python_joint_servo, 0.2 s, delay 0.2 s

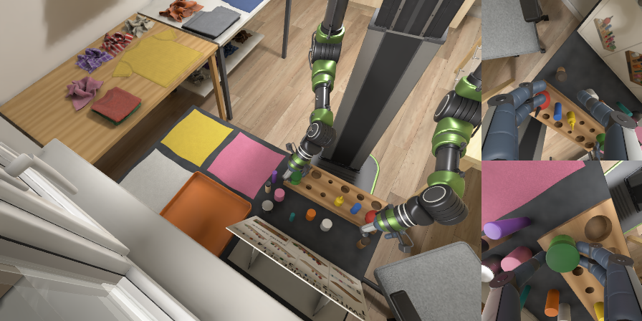R joints -18 -12 96 -35 -60 -119, 427 -166 61, 1 -1 -100, -85 52 -1, 40, tips 0 -28 145, 12 29 146, -12 28 146. L joints -2 9 90 34 -77 121, 560 140 163, 0 0 -100, 50 -87 1, 47, tips 0 33 146, 12 -32 146, -12 -32 147. Torso joints 730. Base. Camera 933 -79 1000, -43 -29 -85, -46 88 -7
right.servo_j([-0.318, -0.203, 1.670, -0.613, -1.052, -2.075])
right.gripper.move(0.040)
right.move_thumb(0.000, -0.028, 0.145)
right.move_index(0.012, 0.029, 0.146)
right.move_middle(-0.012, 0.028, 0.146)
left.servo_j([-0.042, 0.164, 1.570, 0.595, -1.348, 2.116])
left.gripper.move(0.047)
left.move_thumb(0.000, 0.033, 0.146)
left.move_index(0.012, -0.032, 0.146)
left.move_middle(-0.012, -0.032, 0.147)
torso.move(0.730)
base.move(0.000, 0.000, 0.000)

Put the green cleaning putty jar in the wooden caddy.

right.servo_j([-0.320, -0.203, 1.671, -0.615, -1.052, -2.073])
right.gripper.move(0.050)
right.move_thumb(0.000, -0.035, 0.145)
right.move_index(0.012, 0.035, 0.147)
right.move_middle(-0.012, 0.034, 0.147)
left.servo_j([-0.042, 0.163, 1.571, 0.595, -1.349, 2.116])
left.move_index(0.012, -0.031, 0.146)
left.move_middle(-0.012, -0.031, 0.147)
